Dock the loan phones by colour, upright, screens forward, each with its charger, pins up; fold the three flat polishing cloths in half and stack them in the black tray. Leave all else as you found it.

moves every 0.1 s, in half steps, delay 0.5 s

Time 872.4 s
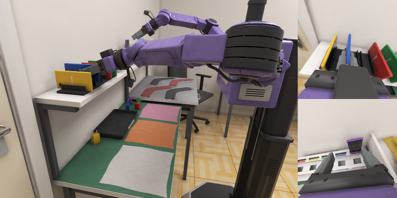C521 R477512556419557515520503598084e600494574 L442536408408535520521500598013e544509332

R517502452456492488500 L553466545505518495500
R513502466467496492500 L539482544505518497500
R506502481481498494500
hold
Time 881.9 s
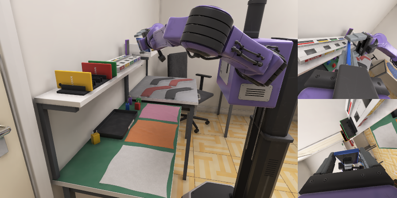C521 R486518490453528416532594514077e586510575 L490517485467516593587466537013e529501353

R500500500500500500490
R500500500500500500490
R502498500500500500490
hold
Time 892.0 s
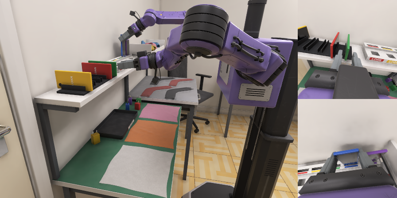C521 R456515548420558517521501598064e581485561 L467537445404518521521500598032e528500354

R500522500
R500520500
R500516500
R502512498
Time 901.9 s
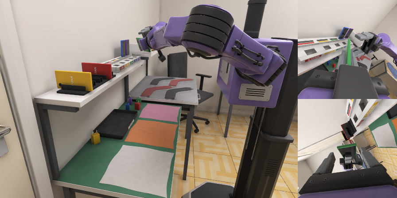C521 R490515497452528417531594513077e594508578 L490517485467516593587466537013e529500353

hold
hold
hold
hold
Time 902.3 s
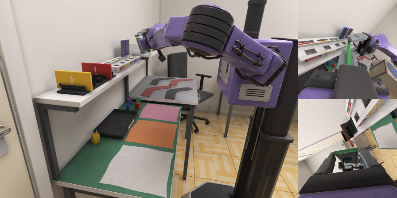C521 R487518490452528417531594513077e587509576 L490517485467516593587466537013e529500353

R500500500500500500460
R500500498500500500460
R500500498500500500460
R500500500500500500490
R500500500500500500490
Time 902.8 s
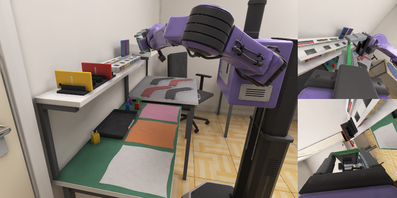C521 R486518489451528417531594513077e586509576 L490517485467516593587466537013e530500353

R500498500500500500490
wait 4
L500500500500500500519
hold
hold
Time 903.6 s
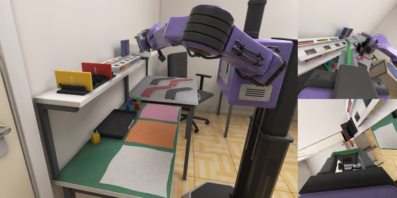C521 R486518489452528417531594513064e586509575 L490517485467516593587466537013e530500353

hold
hold
hold
L504498491
L508496479
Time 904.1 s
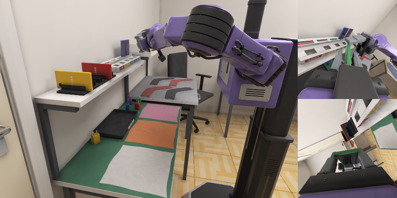C521 R486518489451528417531594514064e586509575 L490517485467516593587466537032e529500353

L516492458
L524488439
L528486426
L528486418
R500500502504500501500 L519490412500496502500
R497498507510502502500 L505498407497490504500
R489498516519504506500 L482510403493480505500
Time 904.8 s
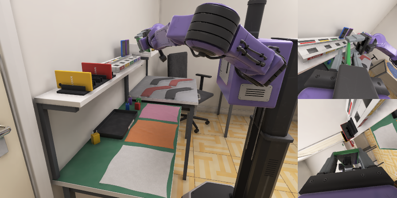C521 R486518490452528417531594513064e586509575 L492516481467516593587466537032e531500350

R484496521527504507500 L462522399491470506500e570500450
R481494527535506511500 L445530394488462508500e556526453
R478494530541506512500 L437536392488460510500e544556451
R477492534544506512500 L433538390488458510500e533582453
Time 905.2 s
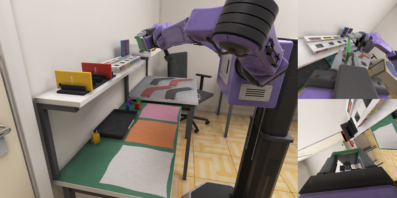C521 R486518490451529417531594515064e586509575 L495514467466516593586467538032e542497339

R475492536544506512500 L431540389486458510500e530586457
R475490536544508512500 L432540387486456510500
R475492536543508512500 L432540385486456510500
R477490536544508512500 L432538385486454510500
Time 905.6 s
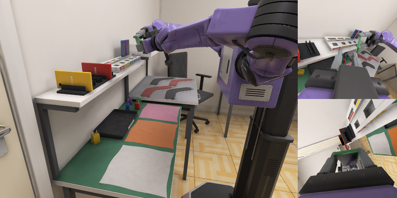C521 R483517493448539424527592529064e586505574 L489517450450518585580472553032e554498330

R477490536544506512500 L432538383486454510500
R477490536544506512500 L432538383486456510500
R477490536543506512500 L434538384488456510500
R477488538543508512500 L436536386488456510500
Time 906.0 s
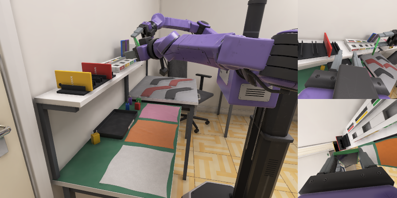C521 R479516499442553438522583551064e586497571 L478524432431520569567481572032e560511323

R477488538544508512500 L439534391488458510500
R477488538544508512500 L449528405488464508500
R477486538544506512500 L461522426491472506500
R477486538544506512500 L476514453495482505500
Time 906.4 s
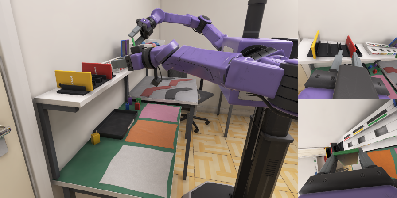C521 R475515505436562455518569570064e586490567 L467530413415520549548490587032e564522320

R477484538544506512500 L488506475498490502500
R479486537544506512500 L496502489
R479484537543506512500 L499500496
R479484537543508512500
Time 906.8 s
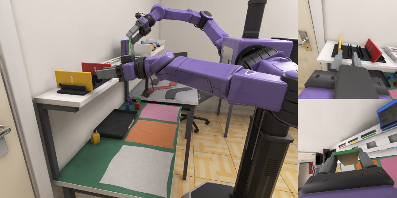C521 R471513512430567474517551584064e585484563 L458535396406518528528498596032e566526319

R477484536543508512500
R471488533539506511500
R466494528533504510500
R459504523521502506500
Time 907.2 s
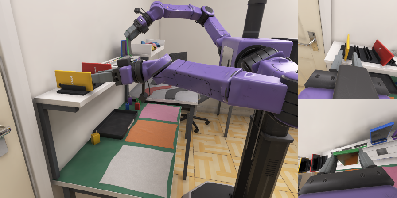C521 R467511518425565494517529594064e585478557 L456537392404518522522500598032e566527319

R452512519511502504500
R450518515
R455520512
R468518508
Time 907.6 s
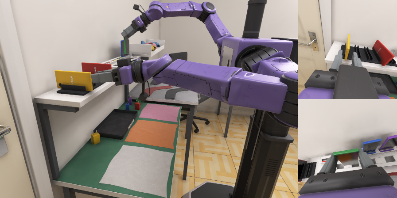C521 R463509524421560512520507598064e584473551 L456537391404518521522500598032e566526319

R481516505
R491512502
R498508500
R500506500
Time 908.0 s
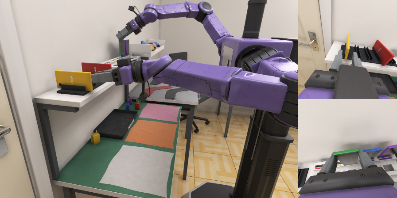C521 R455511527420557517521501598064e579473548 L456537392404518521522500598032e566526319

hold
hold
hold
hold
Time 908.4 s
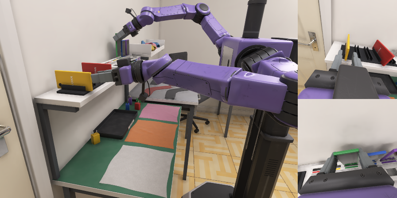C521 R451514528419557517521501598064e575475547 L456537392404518521522500598032e566526319

hold
R502500500
R502502500
R502506500
R502510500
R502512500
R502516500
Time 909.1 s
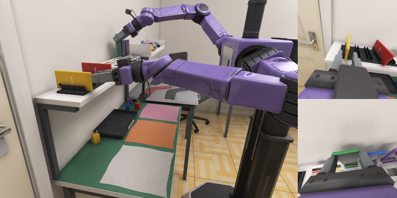C521 R451514528419557517521501598064e575476547 L456537392404518521522500598032e566526319

R500518500
R500524500
R500526498
R502526498
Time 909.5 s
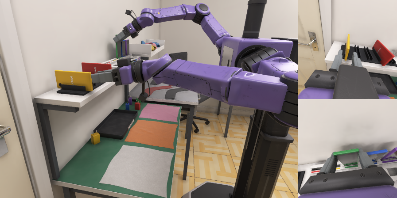C521 R452515528419557517521501598064e575476547 L456537392404518521522500598032e566526319

R502524498
R502518500
R500514500
hold
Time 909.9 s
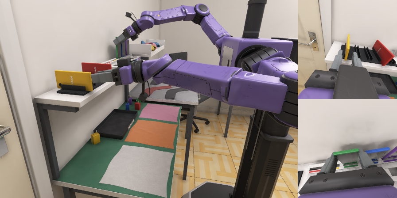C521 R452519528419557517521501598064e574476547 L456537392404518521522500598032e566526319

hold
hold
R502500500
hold
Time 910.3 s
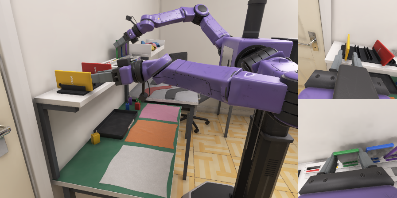C521 R452523528419557517521501598064e574477548 L456537392404518521522500598032e566526319

hold
R500498500502500500510
R500498500502500500507
hold
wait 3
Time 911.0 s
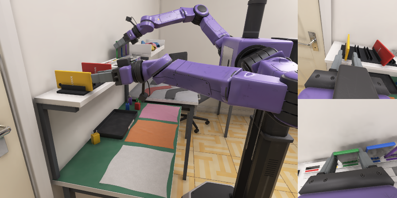C521 R452524528419557517521501598064e573477548 L456537392404518521522500598032e566526319

hold
R504498499 L494500501500500502497
R508494500 L485502503
R513488498e513490498 L472506507
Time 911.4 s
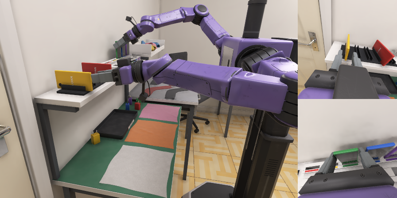C521 R452523528419556517521500598071e573477548 L456537392404518521522500598032e566526319

R519484497e516486499 L462508509500498500500
R523480494 L449510511
R528476493 L443510512
R527474495 L439510513
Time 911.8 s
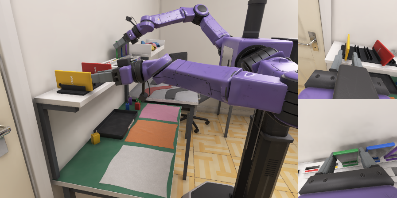C521 R452523528419556517521500598071e573477548 L455537392404517521522500598031e566526319

R527474495 L438510515500500500497
R525476495 L442510514e449484533
R523480494 L449510513e456502526
R519482495 L460508509e468516516
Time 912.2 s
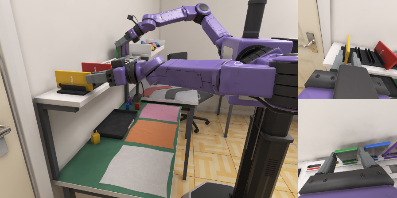C521 R454521527419556517521500598071e576475548 L450538393404517521521500598029e560518321

R515488497 L472504507e477514512
R509492498 L485502503e489508506
L494500501e496508501
Le498502502
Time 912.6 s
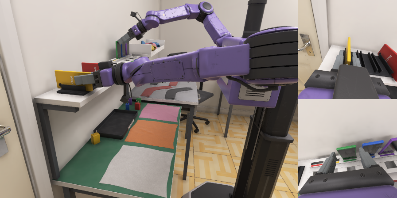C521 R459517526419556517521500598071e580473549 L439539395404517521521500598026e551510327

hold
hold
hold
L502500500500500500474
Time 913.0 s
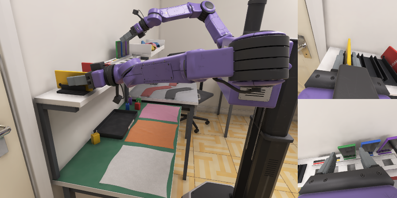C521 R462515526419556517521500598071e583472549 L434541396404517521521500598026e547512330

hold
hold
L500500500
hold
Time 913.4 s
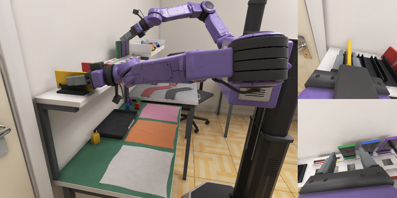C521 R462515526419556517521500598071e583472549 L433541396404517521521500598026e547513330

hold
R504500499 L500498500
R509498498500500500505 L500494500
R519496495 L500488500
R528492493500500500505 L500482500
R534492490 L502478500
R537490489500500500504 L502476500
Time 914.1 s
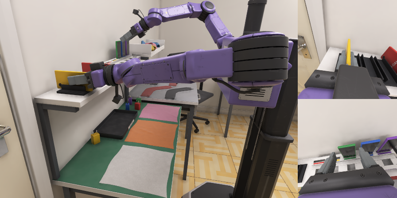C521 R462515526419556517521500598071e583472549 L433541396404517521521500598013e547513330

R537492489 L502476500
R534492490 L500478500
R526494493 L500482500
R519496495 L500486500
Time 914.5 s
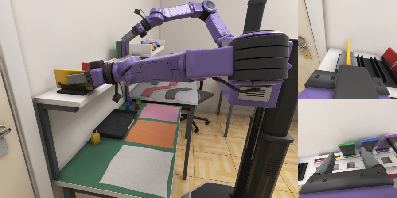C521 R465514525419556517521500598079e585472550 L433539396404517521521500598013e547512330

hold
R506498499
hold
hold
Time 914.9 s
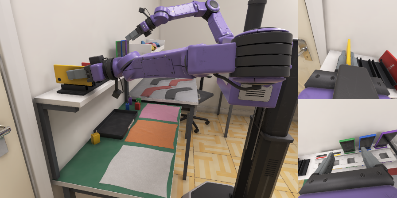C521 R471512523419556517521500598083e589470551 L433535396404517521521500598013e547511330

hold
R502500498494500499500 L506492499
R505502497491498496500 L513484498
R509502494481498494500 L521470496
R514502490475496493500 L530458493
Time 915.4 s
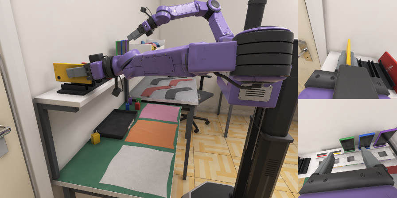C521 R473512523419556517521500598083e591470551 L433534396404517521521500598013e548510330

R519502487467496492500 L538446495
R521504488463494489500 L543442500500502500500
R521504486461494489500 L546448515502506498500
R521504486461494489500 L546460535503512496500
R521504486461494489500 L548474560505518495500
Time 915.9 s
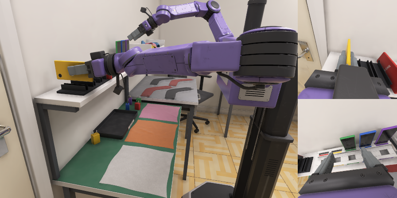C521 R473512522420559513520506598083e591471553 L435531396404517521521500598013e549510329

R521502486461494489500 L548484580507524493500
R521502486459494488500 L551490595509528494500
R521500484459494490500 L552494601509530494500
R521502486459494490500 L552494603509532494500
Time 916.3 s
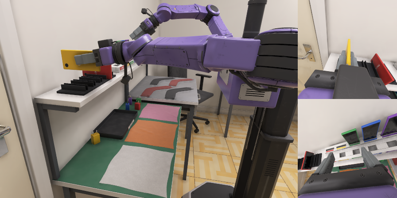C521 R477513519424565498518525595083e593476559 L442523396404517522523499597013e554511325

R521500484461494491500 L552496603510532492500
R521500486461494489500 L552496603510532492500
R521500484461494489500 L554496602509532494500
R521500486459494488500 L554494602509532494500
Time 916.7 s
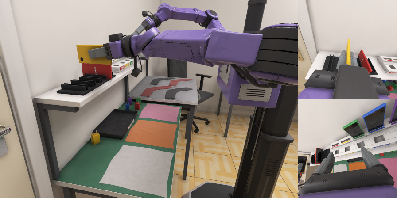C521 R480513517429567480518545588083e594482565 L450520409409520536535494593013e555509326

R523498486459494488500 L554494602507532493500
R523498486459494488500 L554494602507530493500
R523498486461494489500 L554494602509530494500
R521498486461494489500 L554494600510530492500
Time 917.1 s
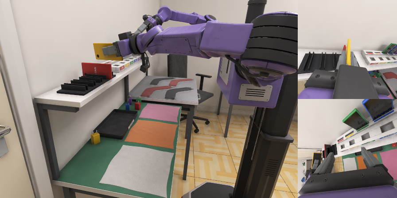C521 R484514514433565463518562576083e595489570 L459519427418521552551488585013e552505328

R521498486461494489500 L554494600510532492500
R521496486461494491500 L554494600510532492500
R523496488459494490500 L554494600509532494500
R523496488459494488500 L556494600509532494500
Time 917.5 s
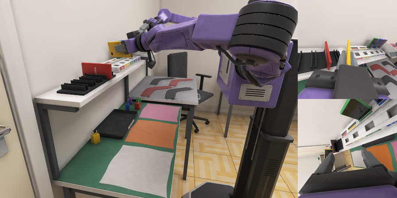C521 R487513512439558447521577560083e597495574 L468518444429521567565482574013e548501333

R521496488459494488500 L555494598509530494500
R519494487463494489500 L552494593509530494500
R518496489467494492500 L547494584509526494500
R516496491473496493500 L538494566507522495500
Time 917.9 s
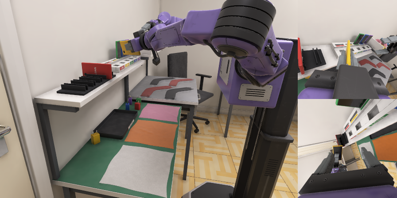C521 R491513509444549433524587543083e598501576 L477518461443521580575475560013e542498339

R511498494481498494500 L528496546505516497500
R507498497488498498500 L516496525
hold
hold
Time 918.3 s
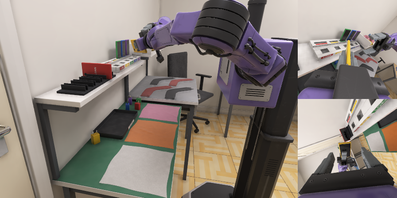C521 R494512508449536422529593523083e600507579 L486517477459518589584469545013e534498347

hold
hold
R498504491498500498500
R492508480496500497500
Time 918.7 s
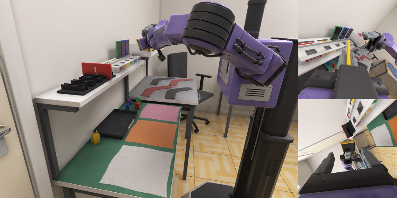C521 R496512507451528417532594513083e601510580 L490516485467517593587466537013e530499353

R482516464494502497500
R474522452494502497496
R470524445494502497500
R468524443494500499495e451502489
R472520446496500499500e451510489
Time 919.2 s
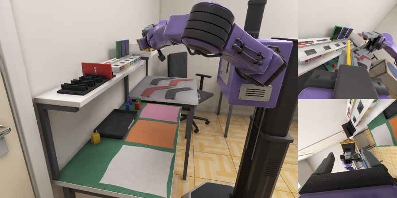C521 R496512506452527417532594513083e601510580 L490516485467517593587466537013e530499353

R474516452e459516492
R480510466e471514494
R486506475e475510493
hold
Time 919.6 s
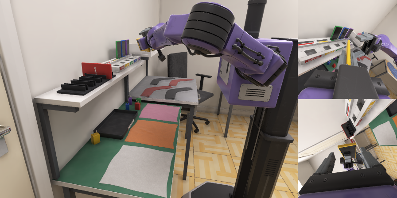C521 R491516498452526416534594510077e596509578 L490516485467517593587466537013e530499353

hold
hold
hold
R500500500500500500460
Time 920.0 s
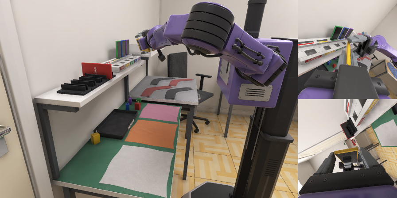C521 R487518491452525416534594508077e588510577 L490516485467517593587466537013e530499353

R500500500500500500460
R500500500500500500460
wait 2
R502500500500500500460
R500500498500500500490
R500500498500500500490
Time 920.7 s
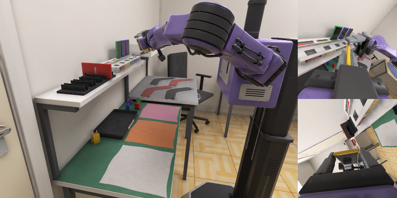C521 R486519490452525416534594508077e587511576 L490516485467517593587466537013e530499353

R500500498500500500490
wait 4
L502500500502500500519
hold
L500500500
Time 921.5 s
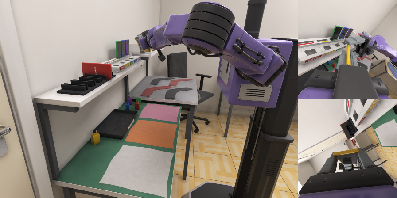C521 R486519490452525416534594508064e587511576 L490516485467517593587466537013e530499353

L500498500500500500500
hold
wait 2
L504498491
L506496479
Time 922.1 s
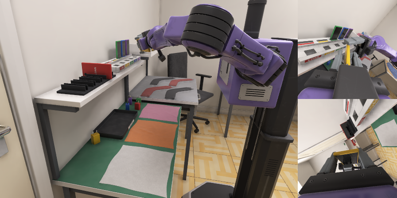C521 R486519490452525416534594508064e586511576 L490516485467516593587466537032e529500353

R502498500 L514494460
L521490443
L526486428
L527486420
